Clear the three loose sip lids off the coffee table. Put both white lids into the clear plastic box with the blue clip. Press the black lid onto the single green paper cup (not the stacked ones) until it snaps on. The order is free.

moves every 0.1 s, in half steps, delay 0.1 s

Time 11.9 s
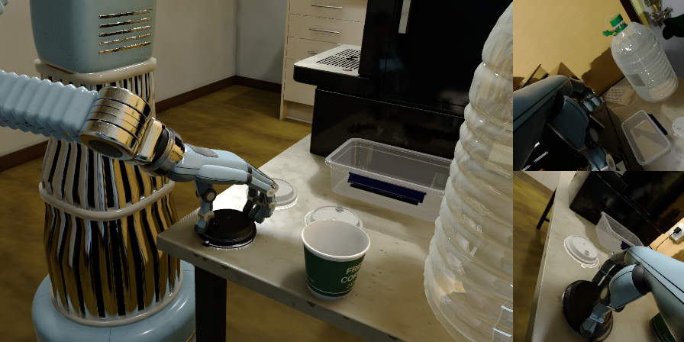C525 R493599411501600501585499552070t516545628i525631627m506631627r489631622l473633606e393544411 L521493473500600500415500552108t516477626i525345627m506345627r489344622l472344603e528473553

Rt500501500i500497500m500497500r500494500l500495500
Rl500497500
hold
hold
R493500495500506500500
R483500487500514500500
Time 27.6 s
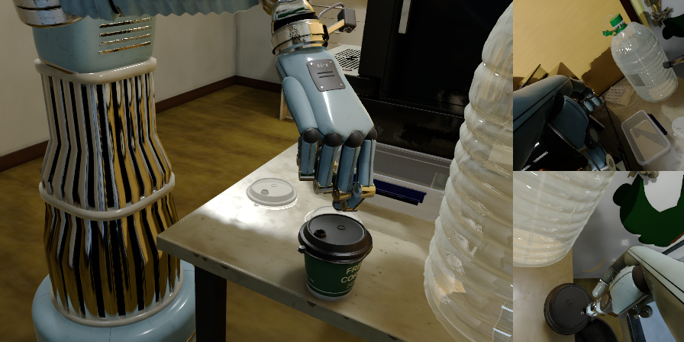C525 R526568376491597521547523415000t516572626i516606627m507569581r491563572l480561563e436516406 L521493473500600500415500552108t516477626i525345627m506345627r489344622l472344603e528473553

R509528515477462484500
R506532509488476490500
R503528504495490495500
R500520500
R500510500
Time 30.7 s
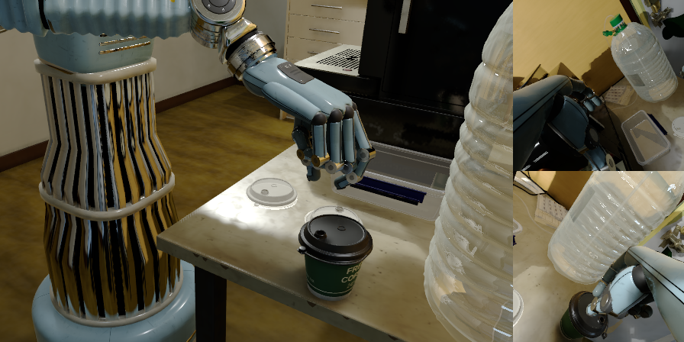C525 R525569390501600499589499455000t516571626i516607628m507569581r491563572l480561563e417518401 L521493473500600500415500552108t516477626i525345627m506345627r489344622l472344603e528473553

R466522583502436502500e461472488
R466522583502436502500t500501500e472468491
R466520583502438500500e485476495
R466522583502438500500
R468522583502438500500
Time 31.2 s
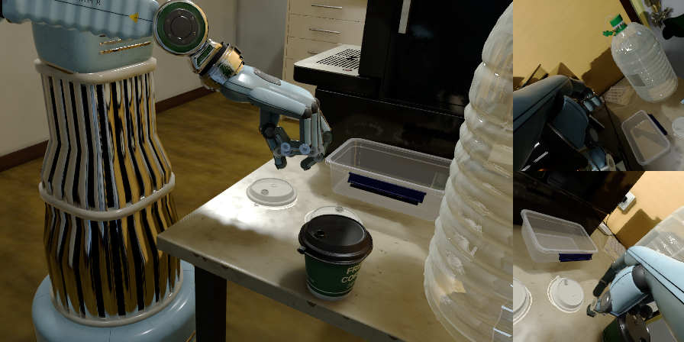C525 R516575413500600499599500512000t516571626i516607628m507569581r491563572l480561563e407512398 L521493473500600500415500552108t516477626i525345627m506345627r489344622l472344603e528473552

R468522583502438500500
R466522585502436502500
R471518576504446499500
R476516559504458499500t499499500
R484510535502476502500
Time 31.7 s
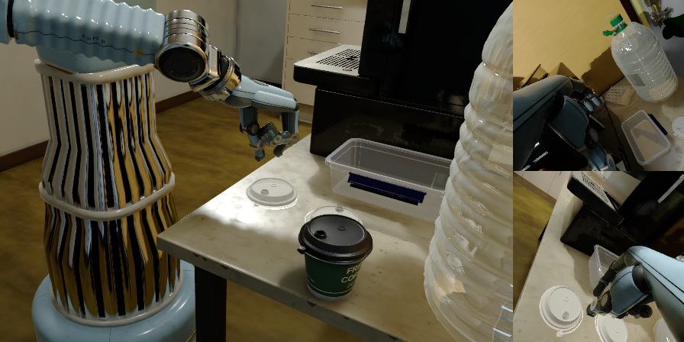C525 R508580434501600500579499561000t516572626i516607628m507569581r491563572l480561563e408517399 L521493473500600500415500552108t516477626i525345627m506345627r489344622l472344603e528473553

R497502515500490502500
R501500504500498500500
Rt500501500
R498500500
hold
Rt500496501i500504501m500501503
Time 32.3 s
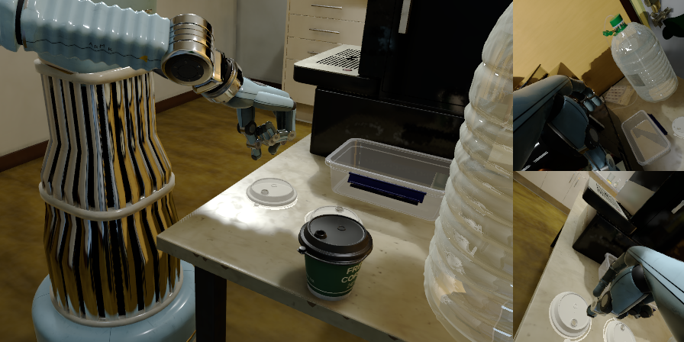C525 R507581437501600500574499567000t516571626i516607628m507569581r491563572l480561563e410519400 L521493473500600500415500552108t516477626i525345627m506345627r489344622l472344603e528473552

Rt500486504i501516503m499507516
Rt500470504i503529503m498537542
Rt500462500i507538499m499561543
R500500500t501468497i508531497m499568528
Rt500478496i506519497m501553507
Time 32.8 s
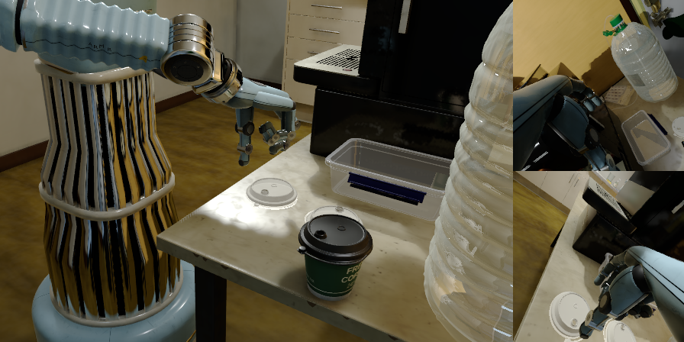C525 R507581437500600501575499567073t516538630i520642630m505613626r491563572l480561563e409519400 L521493473500600500415500552108t516477626i525345627m506345627r489344622l472344603e528473552

Ri504508498m502531498
Rm502514498
Rm501505499
hold
hold
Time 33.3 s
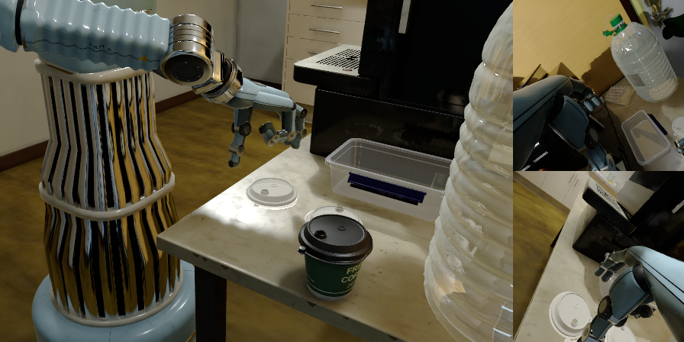C525 R507581437500600501575499567108t516523627i526655627m507655627r491563572l480561563e410519400 L521493473500600500415500552108t516477626i525345627m506345627r489344622l472344603e528473552

hold
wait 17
R510526510t500505501i500495500m500491500
R520554519t500510500m500490500
R518568519i500495500m500495500
R513564514i500495500m500497500
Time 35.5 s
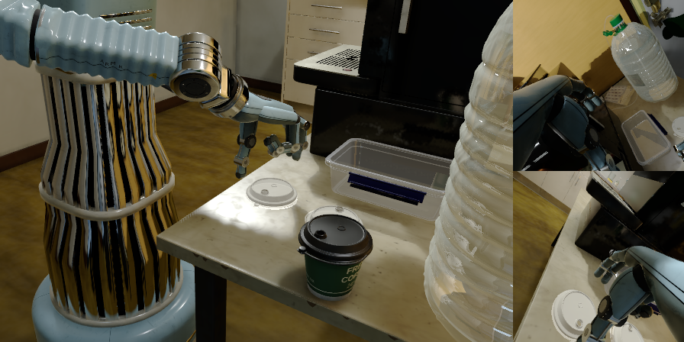C525 R510589439500600501574499567103t516529627i526650627m507647627r491563572l480561563e412523401 L521493473500600500415500552108t516477626i525345627m506345627r489344622l472344603e528473552

R506552509i500495500
R503538504t500502502i500499500m500497500r499500499l500500499e508516509
R500518500t500499502i500498500m500499500r499500500l501500500
Rt500500499i500499500
Rt500503501i500496501m500498500r500500499l501500499
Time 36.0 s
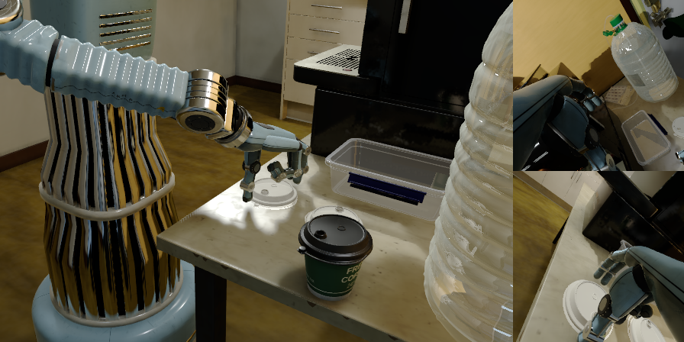C525 R511599441500600501574499567097t516532629i526646627m507645627r490563571l479561562e416530405 L521493473500600500415500552108t516477626i525345627m506345627r489344622l472344603e528473552

Rt501500500i500499500m500501500r500501500l501500500
R500500500t500504500i500494500m500494500
Rt500510499i500489500m500488500
Ri500488500
Ri500495500m500495500
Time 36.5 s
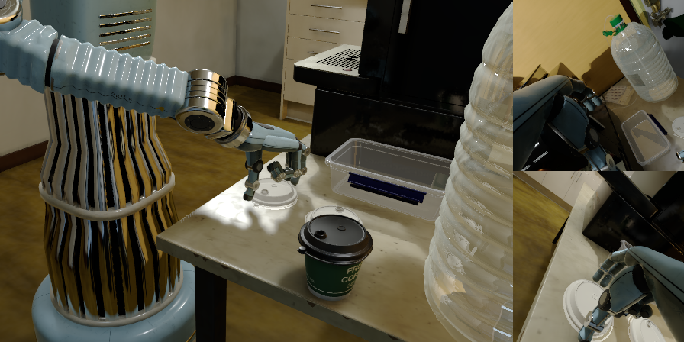C525 R511599441500600501575499567081t516538628i526636628m507636627r491563572l480561562e415530405 L521493473500600500415500552108t516477626i525345627m506345627r489344622l472344603e528473552

Rt500504500i500496500m500496500
Rt500504500
Rt500504500
Rt500501500i499500500m500499500
Ri500499500r500500497l500500498
Rr500499496l500500496
Rt500502500i500498500m500498500
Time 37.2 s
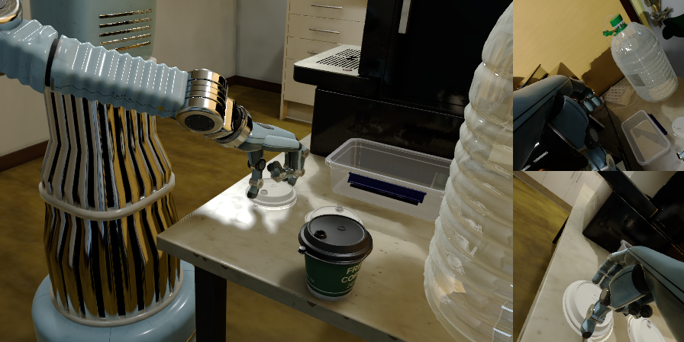C525 R511599441500600501575499567071t516544628i525631628m507632627r491563570l479561561e415530405 L521493473500600500415500552108t516477626i525345627m506345627r489344622l472344603e528473552

Rr500500496l501500497
Rl501500497
R498500498r500501497
R492500489
R482500477
R468500459
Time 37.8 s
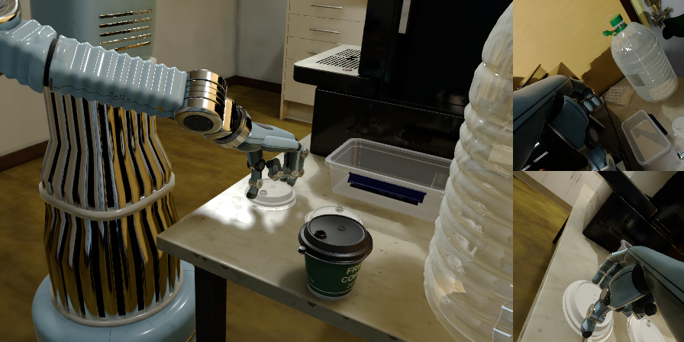C525 R511599440501600500574499567070t516545628i525631627m507631627r491563565l479561557e415530404 L521493473500600500415500552108t516477626i525345627m506345627r489344622l472344603e528473553

R456500447
R453500441
R453500441
R453500441
R455500441e468488493
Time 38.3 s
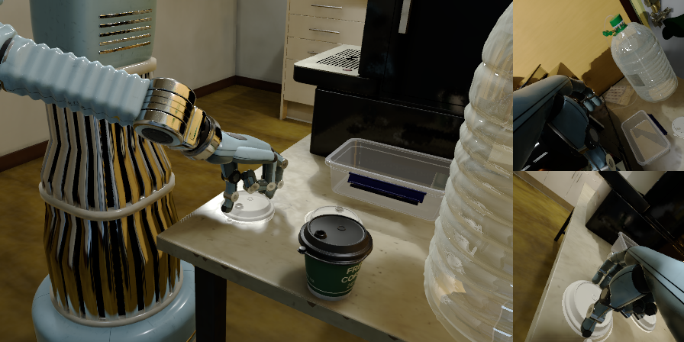C525 R499599426501600501575499567069t516545628i525631627m507631627r491563565l479561556e404529403 L521493473500600500415500552108t516477626i525345627m506345627r489344622l472344603e528473553

R455500441e473486495
R453502441
R453500443
R456500445
R463500452
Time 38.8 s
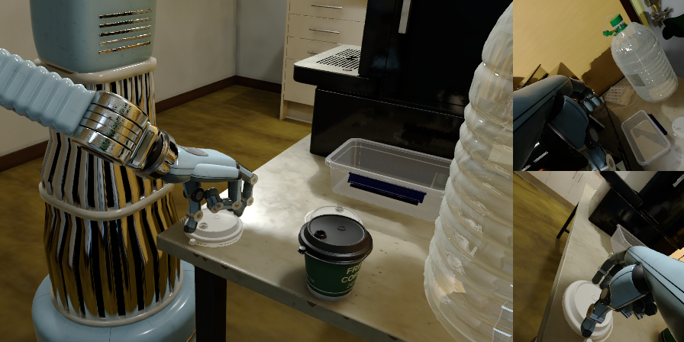C525 R487599410501600501574499567069t516545628i525631627m507631627r491563565l479561556e395527402 L521493473500600500415500552108t516477626i525345627m506345627r489344622l472344603e528473553

R473500464
R481500475
R487500484
R493502493
hold
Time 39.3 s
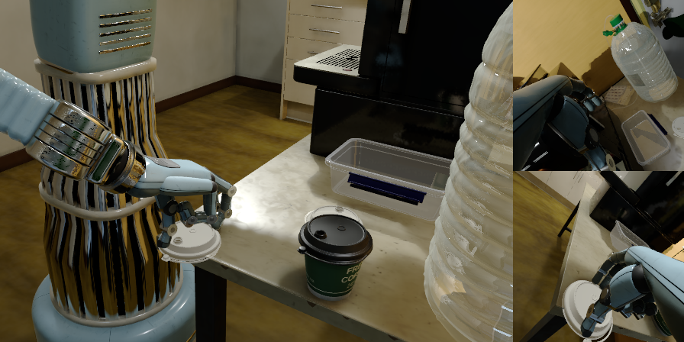C525 R479599401501600501575499567069t516546628i525631627m507631627r491563565l479561556e392526402 L521493473500600500415500552108t516477626i525345627m506345627r489344622l472344603e528473553

R500500500
hold
R500498500
R500486500i500499500m500499500
R500472500t500499500i500501500m500501500
R500464502t500495500i500506500m500506500r500500501l500500501e494474491
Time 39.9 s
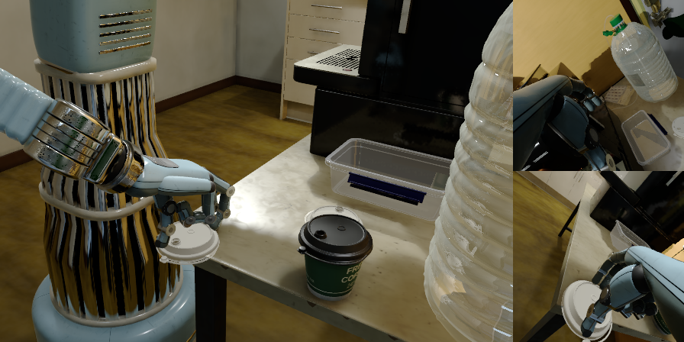C525 R479598401500600501575499567068t516546628i525630627m507630627r491563565l479561556e392526402 L521493473500600500415500552108t516477626i525345627m506345627r489344622l472344603e528473553

R500466500t500492499i500509500m500509500r500500503l500500502
R500480502l501499504
Rr499500503l501499504
Rt500498500r499500503l501499503
Rr499500503l501500502
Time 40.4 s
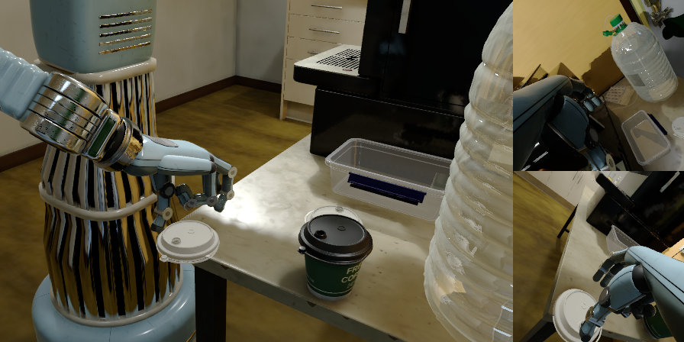C525 R479591401500600500575499567083t516540627i525639628m507639627r491562568l479560560e390521401 L521493473500600500415500552108t516477626i525345627m506345627r489344622l472344603e528473552

R500496498498504502500t500506501i500494500m500494500r500501502l501500502
R498480486492528514500t500512501i500488500m500488500
R496464474488554526500i500488500m500488500
R495458470487566531500t500510500i500488500m500488500
R493466471489568530500t500510499i500488500m500488500
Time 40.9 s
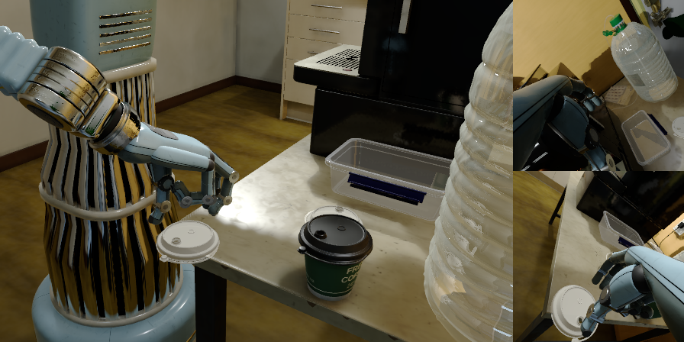C525 R478588398489599497586511550064t516548628i525629627m507629627r491563571l479560563e387513400 L521493473500600500415500552108t516477626i525345627m506345627r489344622l472344603e528473552

R493480473499568531500t500510499i500488500m500488500
R489494473507568531500t500510499i500495500m500495500
R488504476513568530500t500505500i500496500m500496500
R486510476517568529500t500501500i500499500m500499500
R486514476519568529500t500502500i500497500m500497500r500500499l501500499e528502495
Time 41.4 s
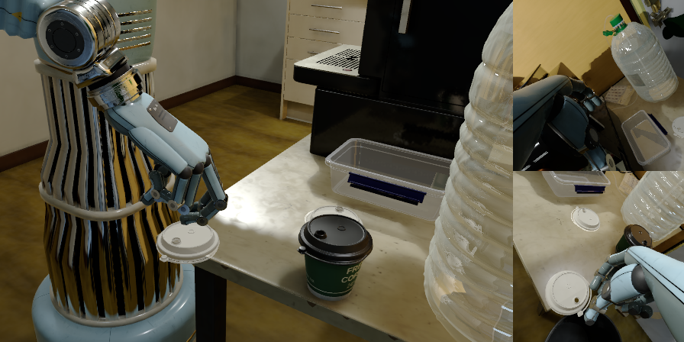C525 R474583391462591514592539491038t516562627i525616627m507616627r491563571l479560563e388500398 L521493473500600500415500552108t516477626i525345627m506345627r489344622l472344603e528473552

R484514476517568529500i500499500m500499500r499500500l501500500e530500497
R484514478517568529500t500503500i500498500m500498500r500500499l501500499
R482514479517566529500t500501500i500501500m500501500r500500501l500501500
R478518479518566531500
R480514477517566529500i500501500m500501500
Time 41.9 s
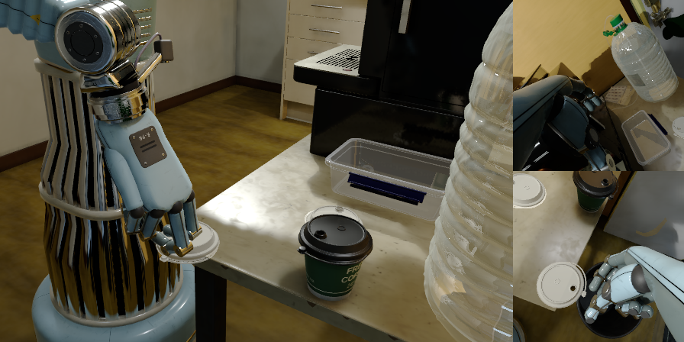C525 R469587387462574556557566451033t516564627i525613628m507614627r491563571l479560562e396502397 L521493473500600500415500552108t516477626i525345627m506345627r489344622l472344603e528472553

R480516481523566524500
R479522485528566519500l501500500
R482530491535564512500
R487534494539562501500
R490536500542560495500
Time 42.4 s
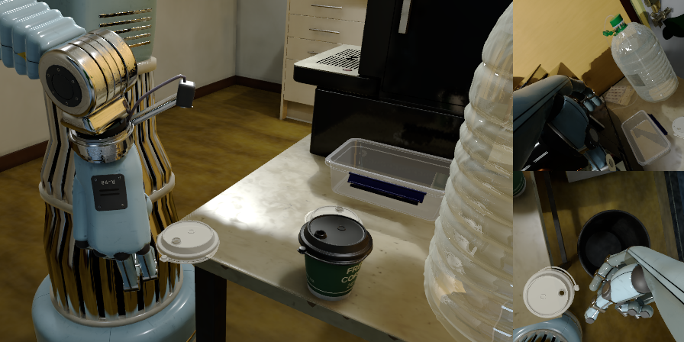C525 R466591384495549587508587452034t516564627i525614627m507615627r491563572l479561562e402509398 L521493473500600500415500552108t516477626i525345627m506345627r489344622l472344603e528472553

R490538504541560493500
R491540506541560491500
R491536506541560491500e481546509
R493530505533548492500
R494520503521532494500
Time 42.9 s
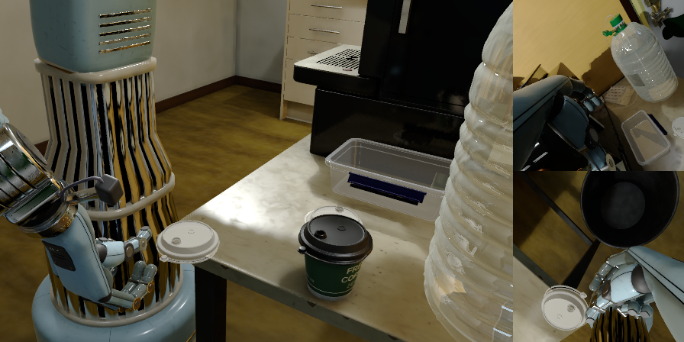C525 R466600385549510587498599490034t516564627i525614627m507615627r491563572l480561562e399522401 L521493473500600500415500552108t516477626i525345627m506345627r489344622l472344603e528473553

R496510503512516498500
hold
hold
R513500518t500502499i500498500m500498500
R526500534t500502500r500500499
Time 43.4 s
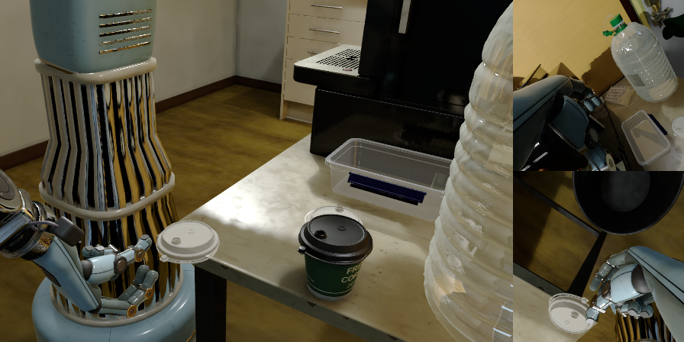C525 R466602385562500579499600501034t516564627i525614627m507615627r491563572l480561562e398526402 L521493473500600500415500552108t516477626i525345627m506345627r489344622l472344603e528473553

R529498540t500502499
R529498536t500504500i500497500m500497500r499500498l501500499
R521500529t500500499i500499500m500499500r499500500l501500500
R516500522i500501500
R508498511t500498500i500501500m500501500
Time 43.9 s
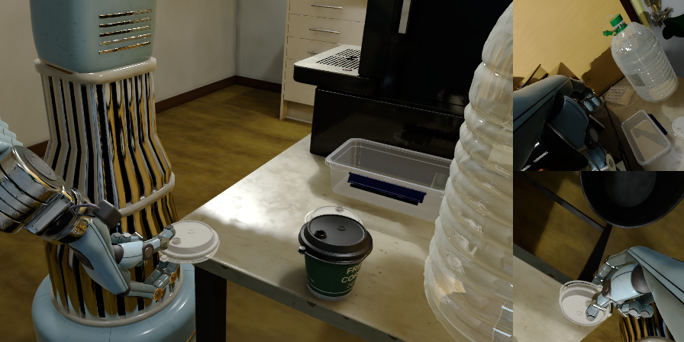C525 R473602393562500579499600500028t516567627i525611628m507611627r490563571l480561562e396525402 L521493473500600500415500552108t516477626i525345627m506345627r489344622l472344603e528473553

Rt500499500
hold
hold
Rt500503501i500495500m500495500
Rt500505501
Rt500504500i500495500m500495500
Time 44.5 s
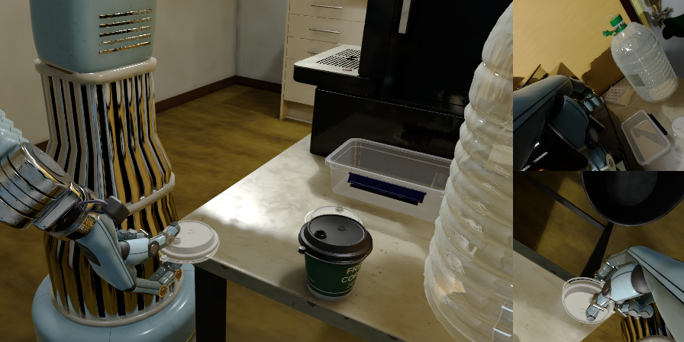C525 R474602395562500579499600500029t516566627i525611628m507612627r490563572l479561562e396525402 L521493473500600500415500552108t516477626i525345627m506345627r489344622l472344603e528473552

Rt500505499i500495500m500495500
Ri500495500m500495500
Ri500495500m500495500
Ri500495500m500495500
Ri500495500m500495500
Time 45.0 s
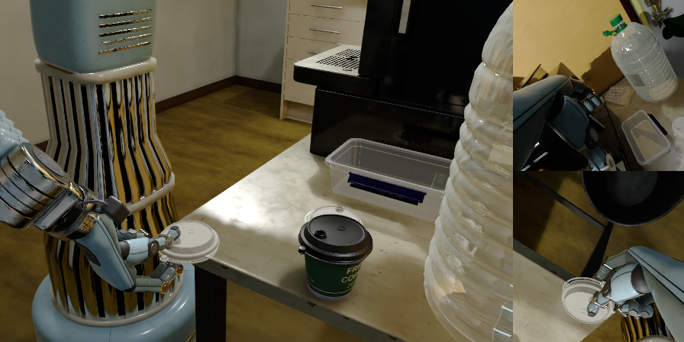C525 R474602395562500579499600500013t516573626i525603628m507603627r490563572l479561562e396525402 L521493473500600500415500552108t516477626i525345627m506345627r489344622l472344603e528473552

Rt500499501i500495500m500495500
Rt499494502i500495500m500495500
Ri500495500m500495500
Rt500504499i500500499m500500499r500500499
Rt500506498i500502500m500502500r500500498l501500498
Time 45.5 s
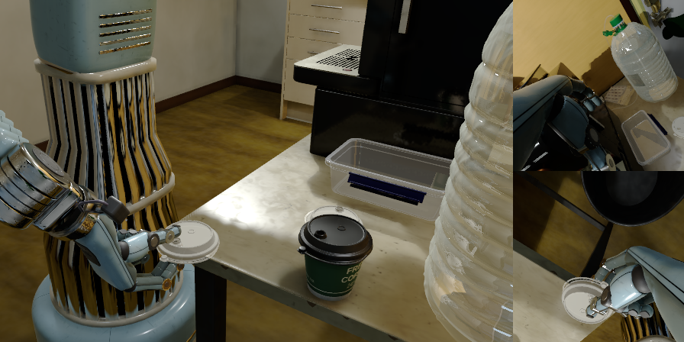C525 R474602395562500579499600500009t516570629i526595628m507595627r490563572l479561562e396525402 L521493473500600500415500552108t516477626i525345627m506345627r489344622l472344603e528473552

Rt500504498i500499500m500499500r500501500l501500500
Rr500500501
Rt500501500i500500499m500501500r500500501
Rt500503500i500501500m500501500r500500498l500500499
Rt501504499i500501500r500500497l500500498
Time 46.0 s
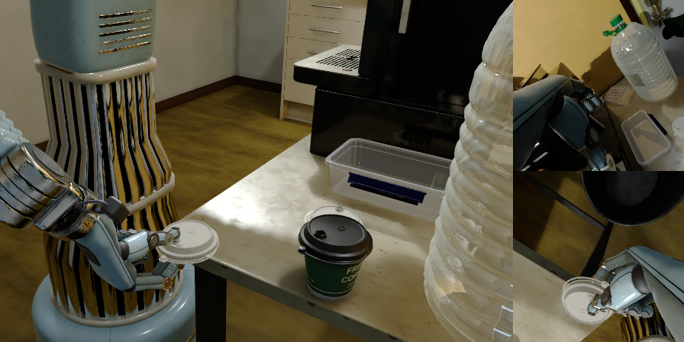C525 R474602395562500579499600500004t516574627i526595627m507595627r491563572l480561562e396525402 L521493473500600500415500552108t516477626i525345627m506345627r489344622l472344603e528473552

Rm500499500r500500497
Rt500502499r500500497l501500498
Ri500499500
R500498502
R500488502
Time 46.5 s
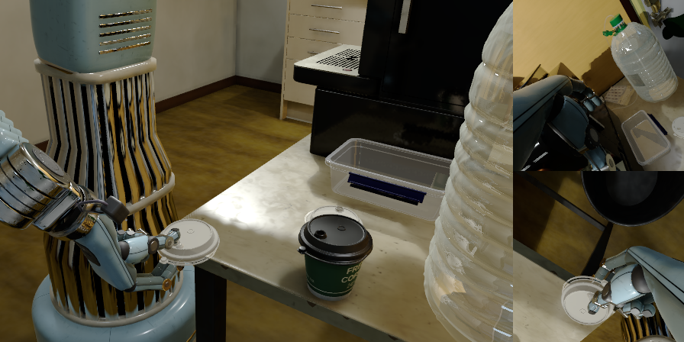C525 R474602395562500579499600500003t516577626i526596627m507596627r491563568l479561559e396525402 L521493473500600500415500552108t516477626i525345627m506345627r489344622l472344603e528473552

R498476500
R497456496
R500440498
R508418501494492499500e486442488
R519406507488482500500e500436488
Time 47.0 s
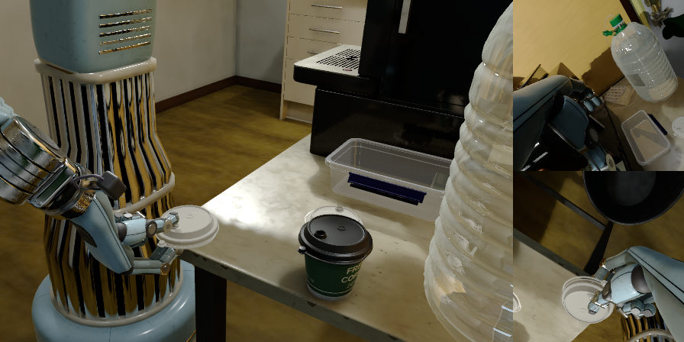C525 R474593394562500579499600500003t516577626i526596627m507596628r491563568l479561559e392519400 L521493473500600500415500552108t516477626i525345627m506345627r489344622l472344603e528473552

R542416517480468501500
R560438528472454503500
R571452534466448504500
R571458536464446502500
R569460537466446502500
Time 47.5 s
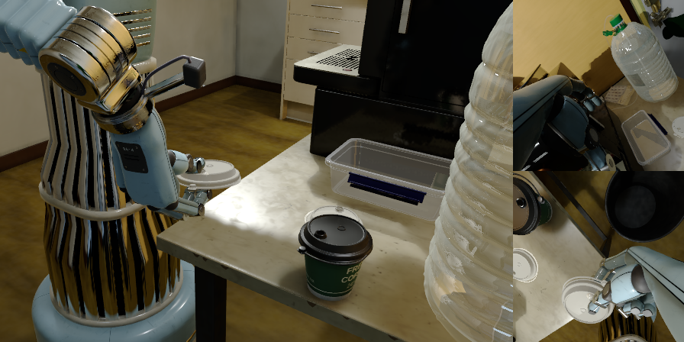C525 R485574400534520592500598478003t516577626i526596627m507596628r491563568l479561559e402507397 L521493473500600500415500552108t516477626i525345627m506345627r489344622l472344603e528473552

R568460539466448502500
R568460539466448502500
R568460543466448502500
R575462546465448500500
R580468549467446496500e591472535
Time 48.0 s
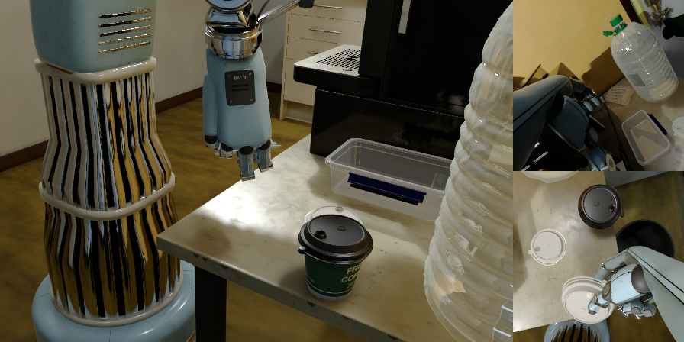C525 R501565409487550585516586452003t516577626i526596627m507596628r491563568l479561559e426502400 L521493473500600500415500552108t516477626i525345627m506345627r489344622l472344603e528473552

R585474556472446489500e580476537
R590480559475446482500
R594488561478446477500
R594494563482446477500
R594498563485448474500
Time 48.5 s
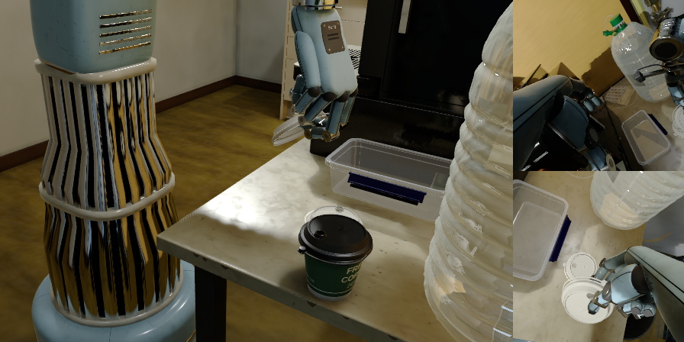C525 R524560422457573553551568447003t516577626i526596627m507596628r491563568l479561559e448497410 L521493473500600500415500552108t516477626i525345627m506345627r489344622l472344603e528473552

R592498563485448472500
R590498561485446472500e544504543
R590500561485448474500e543506547
R585516558487452474500e541518548
R576538554490458477500
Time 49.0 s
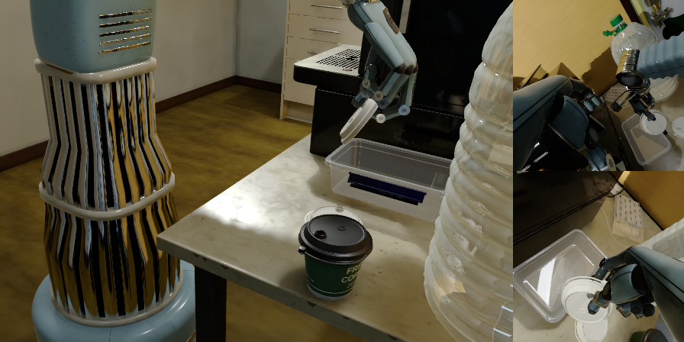C525 R550559437457589517585546474003t516577626i526596627m507596628r491563568l479561559e463499423 L521493473500600500415500552108t516477626i525345627m506345627r489344622l472344603e528473552

R555566535493474485500
R532590521496488490500
R516588509
R507568505
R502548502
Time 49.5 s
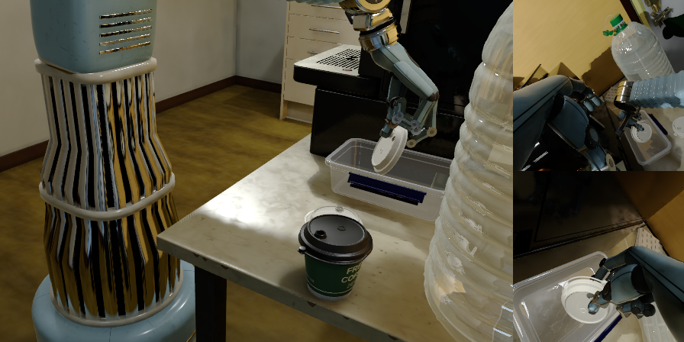C525 R564577445465593502593536492003t516577626i526596627m507596628r491563568l479561559e471510436 L521493473500600500415500552108t516477626i525345627m506345627r489344622l472344603e528473552

R500534502
R500518500
hold
hold
hold
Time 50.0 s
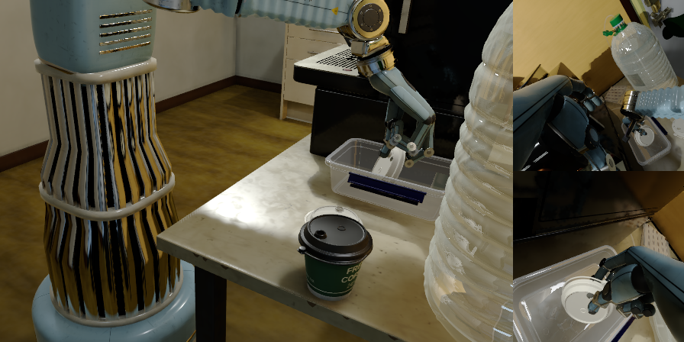C525 R564584445465594503593535491003t516577626i526596627m507596628r491563568l479561559e471514439 L521493473500600500415500552108t516477626i525345627m506345627r489344622l472344603e528473552

R502506500t500501500
R506514499t500501500m500499500
R508516499t500499499i500502500m500502500
R510518496t500496499i500505500m500505500
R510518498t500487500i500516500m500517500r500500501l500500501
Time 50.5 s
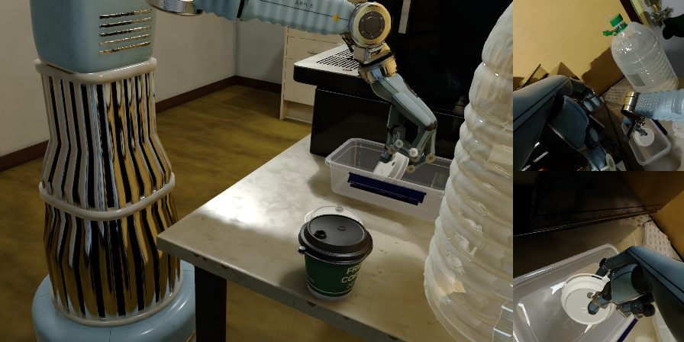C525 R565587445465594503593535492004t516576626i526597628m507597628r491563568l479561559e472516442 L521493473500600500415500552108t516477626i525345627m506345627r489344622l472344603e528473552

R508518499t500485501i500519500m500519500r500500502l500500502
R506510499t500490501r500500503
R502504500l501500502
hold
Rt501501498r499501501l501500501
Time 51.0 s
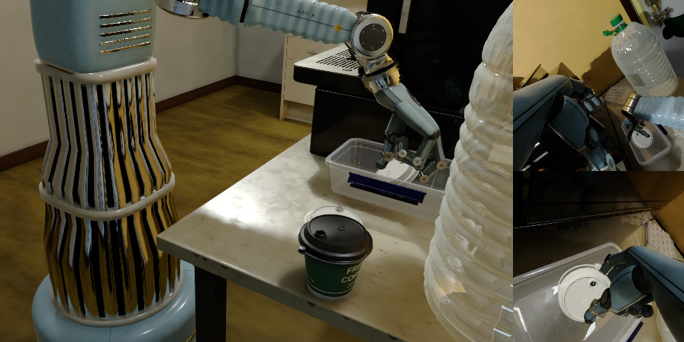C525 R567591445465594503593535492038t515562629i526616628m507616628r491563571l479561561e475517449 L521493473500600500415500552108t516477626i525345627m506345627r489344622l472344603e528473552

Rt501501499l501500501
hold
R500488498t500486501i500513500m500513500
R500472498t500474500i500524500m500525500
R495450495500500498500t500473499i500526500m500526500
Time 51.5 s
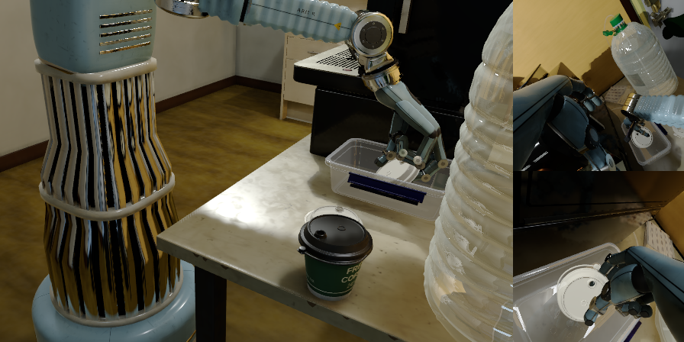C525 R567589444466594503593535491050t516556628i526623628m507623628r490563572l479561562e475517448 L521493473500600500415500552108t516477626i525345627m506345627r489344622l472344603e528473552

R481426485501498494500m500517499e469460414
R460428468500498490500
R432458449499498484500t500497499
R416492438500498480500
R409512435502498477500
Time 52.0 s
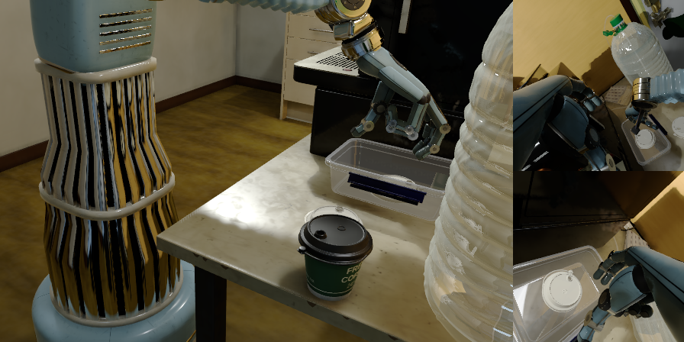C525 R557575436476597501597524492095t516533627i526645628m507645627r490563572l479561563e462509424 L521493473500600500415500552108t516477626i525345627m506345627r489344622l472344603e528473553

R408520437502498477500
R408522437500498478500
R417520442500498480500
R435518455502496486500
R456512471501498492500e446500481
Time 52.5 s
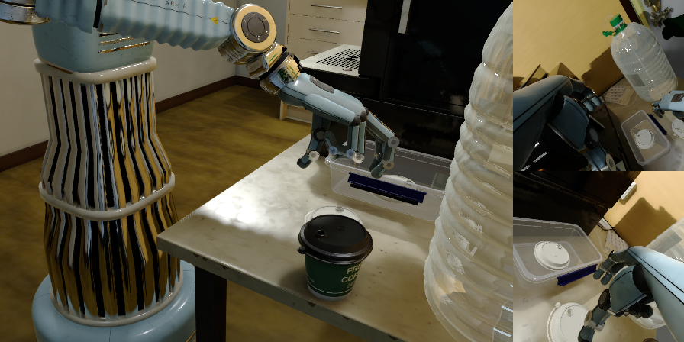C525 R535580420498600500600502494096t516533626i526645628m507645627r490563572l479561563e430514403 L521493473500600500415500552108t516477626i525345627m506345627r489344622l472344603e528473553

R479506485499500496500
hold
hold
hold
R512526500
R524554498
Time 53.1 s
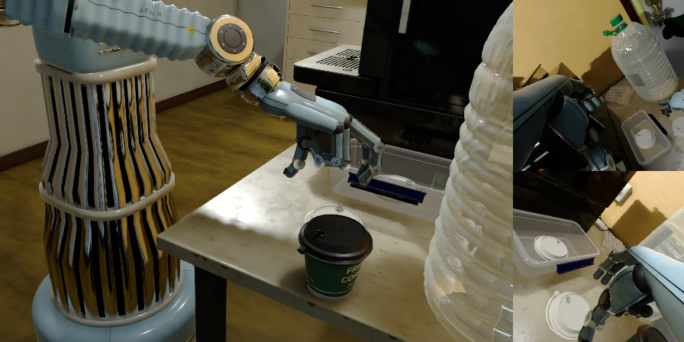C525 R531581417501600500600499494096t516533626i526645628m507645627r490563572l479561563e423515401 L521493473500600500415500552108t516477626i525345627m506345627r489344622l472344603e528473553

R524568498
R518564499
R508554501
R502540500
R500520500
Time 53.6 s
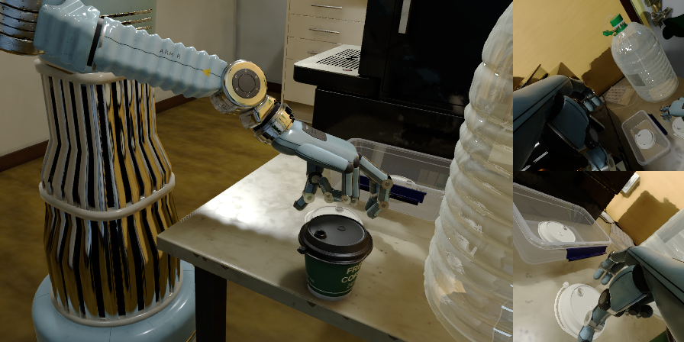C525 R536597417500600500600500494096t516533626i526645628m507645627r490563572l479561563e429524406 L521493473500600500415500552108t516477626i525345627m506345627r489344622l472344603e528473552

hold
hold
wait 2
Rt500512501i500489499m500488500
hold
Rt500512501i500489500m500488500
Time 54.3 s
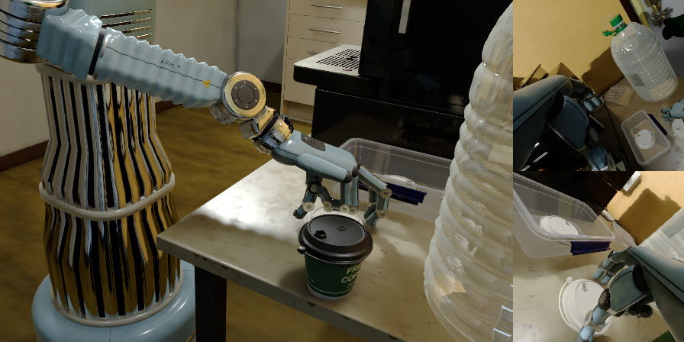C525 R536599416500600500600500494092t516535627i526643628m507643627r490563572l479561563e429526407 L521493473500600500415500552108t516477626i525345627m506345627r489344622l472344603e528473552

Rt500502500i500499500m500499500
Rt500502500i500497500m500498500r500500497l501500497
Rt500502500m500498500r500500496
Rl501500497
Rm500498500r500500496l500500497
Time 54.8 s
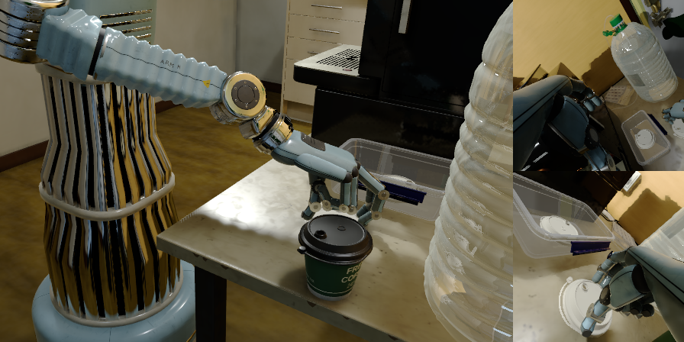C525 R536599417500600500600500494070t516546628i526633627m507632627r491563568l479561560e429526407 L521493473500600500415500552108t516477626i525345627m506345627r489344622l472344603e528473552

Rt500502500i499497501m500498500l500500497
Rr500500497
hold
R491500497500498500500
R479500494500496500500
R459500489500494500500
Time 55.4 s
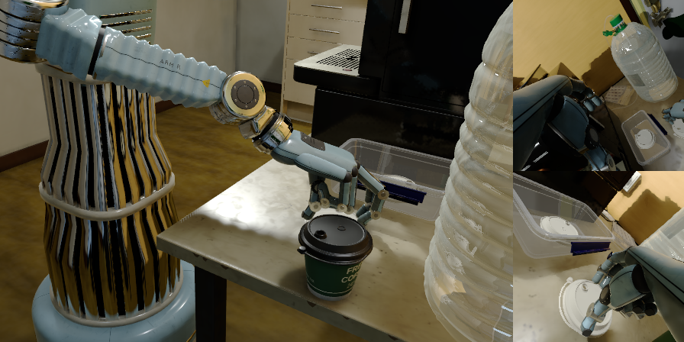C525 R536599416500600500600500495069t516547628i525632627m507632627r491562565l479561557e429526406 L521493473500600500415500552108t516477626i525345627m506345627r489344622l472344603e528473552

R442500482500490500500
R431500480502488500500
R427502478502488502500
R425502479500486502500
R427502478500486502500
